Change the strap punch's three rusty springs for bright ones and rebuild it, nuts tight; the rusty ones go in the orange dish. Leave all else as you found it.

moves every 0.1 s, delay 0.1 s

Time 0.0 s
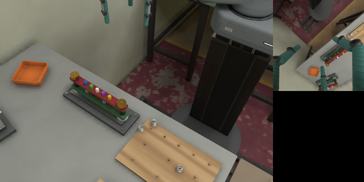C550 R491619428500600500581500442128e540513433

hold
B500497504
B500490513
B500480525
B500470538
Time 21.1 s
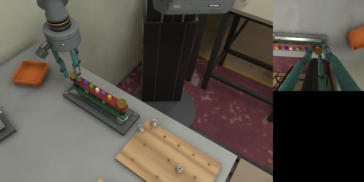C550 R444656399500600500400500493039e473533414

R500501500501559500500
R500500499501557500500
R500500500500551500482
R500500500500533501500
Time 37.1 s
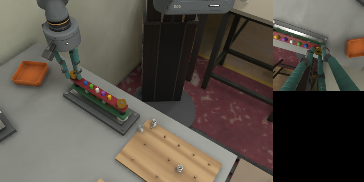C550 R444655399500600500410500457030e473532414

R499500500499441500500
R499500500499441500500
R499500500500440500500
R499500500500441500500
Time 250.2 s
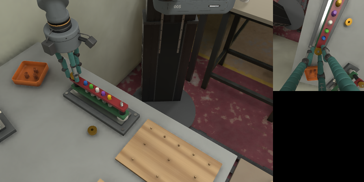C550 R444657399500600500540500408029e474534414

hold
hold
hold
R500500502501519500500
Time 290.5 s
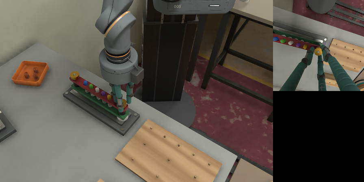C550 R487657368500600500595500530031e501530392

R498500500500559500500
R498500501500559500500
R498500501500559500500
R498500501500559500500
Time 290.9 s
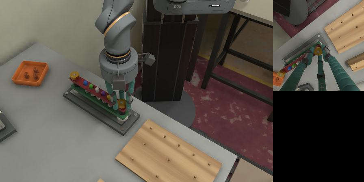C550 R487657368500600500583500444031e503531392

R498500501500559500500
R498500502500559500500
R499500502500560500500
R499500502500560499500
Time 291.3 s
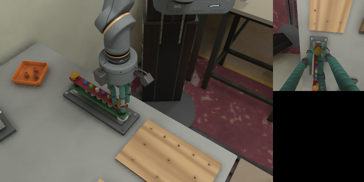C550 R487657368500600500520500402031e505532392

R499500502500559499500
R500500502500559500500
R500500502500559499500
R500500502500558499500
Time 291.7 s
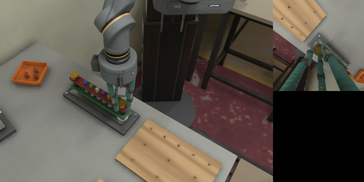C550 R486657368499600500428499430031e507533392

R500500501500551499500
R500500501500541500500
R500500500500526500500
hold
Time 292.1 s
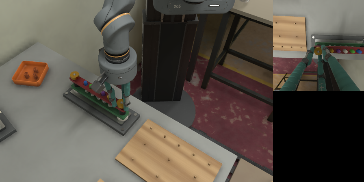C550 R486657368500600500401500484031e508534393

hold
R499500500500518500500
R499500500500535500500
R499500500500541500500
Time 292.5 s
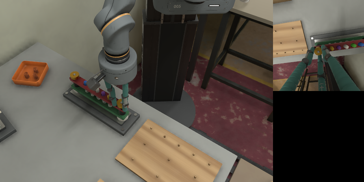C550 R486657368500600500401500510030e509534393

R499500500500540500500
R499500500500528500500
hold
hold
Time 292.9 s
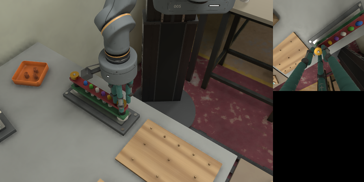C550 R486657368500600500414500550031e510535393

R499500500500502500500
hold
R499500500500501500510
R499500500500501500509
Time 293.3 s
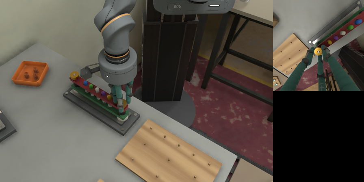C550 R486657368500600500415500552030e510535393

hold
hold
R501500500500496500500
R501500500500480500500
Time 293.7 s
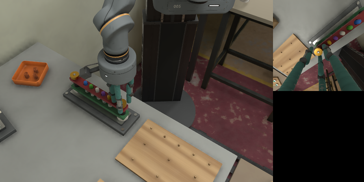C550 R486657368500600500415500553040e510535393

R500500500500463500500
R500500500500452500500
R500500500500446500500
R501500500500445500500
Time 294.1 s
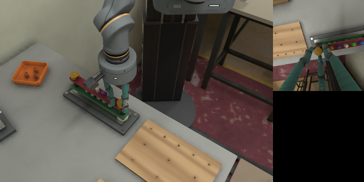C550 R486657368500600500400500497040e509534393

R500500500500446500500
R500500500500449500500
R500500500499456499481
R500500500499472499500
